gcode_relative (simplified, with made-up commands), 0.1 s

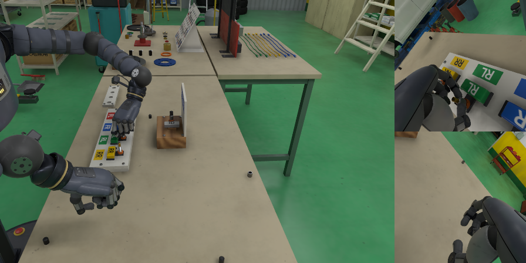R 399 -419 124, 6 1 -100, 96 26 6, 15, tips 17 26 106, 17 68 108, 7 44 74, -10 40 66, -21 39 59. L 454 3 40, -3 -5 -100, 62 79 -6, 3, tips 18 -33 106, 19 -58 107, 7 -45 63, -10 -42 56, -22 -42 51. Base. Camera 475 -926 621, 22 82 -52, 97 -24 3

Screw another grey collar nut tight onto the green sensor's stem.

T1 G91 G1 X0.0 Y0.0 Z0.0 A0.0 B0.0 C0.0 S14.3
T2 G91 G1 X-0.7 Y0.3 Z0.0 A0.1 B0.2 C-11.1 S0.0
